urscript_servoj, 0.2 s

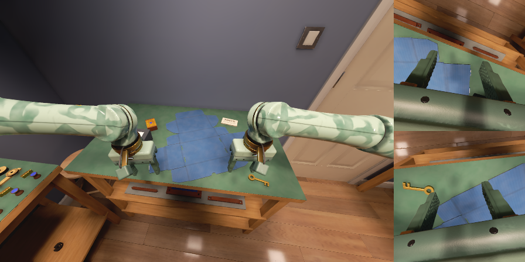R joints 92 46 -86 124 120 -107 112, 401 -157 150, 1 7 -100, 0 100 7, 66. L joints 113 45 -111 125 118 -85 102, 398 161 150, 1 -7 -100, 0 100 -7, 66. Torso joints 299. Base. Camera 164 -2 541, 74 -2 -68, -2 -100 0
servoj([1.5987, 0.8045, -1.4992, 2.1646, 2.0892, -1.8607, 1.9499]) # right
rq_move(101) # right
servoj([1.9807, 0.7842, -1.9385, 2.1824, 2.0537, -1.4822, 1.7856]) # left
rq_move(103) # left
set_torso([0.299])
set_base([0.000, 0.000, 0.0000])

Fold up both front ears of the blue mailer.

servoj([1.5997, 0.8022, -1.4999, 2.1646, 2.0893, -1.8612, 1.9524]) # right
servoj([1.9804, 0.7866, -1.9387, 2.1829, 2.0535, -1.4822, 1.7838]) # left
set_base([0.023, -0.050, 0.0727])
